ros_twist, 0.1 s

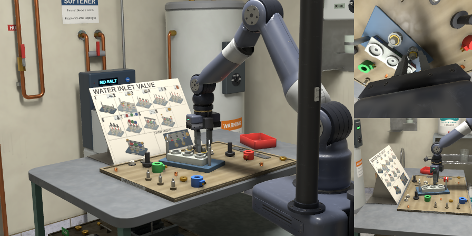R 517 135 66, 1 0 -100, 0 -100 0, 30. Base. Camera -988 910 501, 90 -40 -19, -41 -91 -2

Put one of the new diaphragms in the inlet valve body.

twist: {linear: {x: 0.014, y: -0.011, z: 0.086}, angular: {x: 0.00, y: 0.00, z: 0.00}}
gripper: {position: 0.030}
cmd_vel: {linear: {x: 0.000, y: 0.000}, angular: {z: 0.00}}
